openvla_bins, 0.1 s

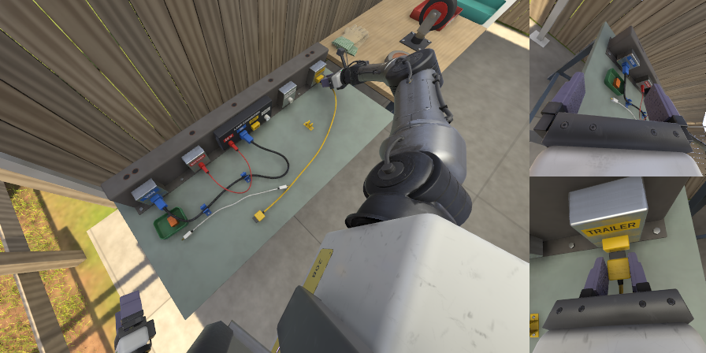R 310 -478 881, -51 -26 82, 73 -63 25, 33. L -361 343 464, -52 -68 52, 49 -74 -46, 94. Base. Head -57 69. Camera 717, 0 -36 -93

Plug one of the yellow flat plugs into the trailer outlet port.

124 125 129 127 129 128 3 128 128 128 128 128 128 255 128 128 128 128 128
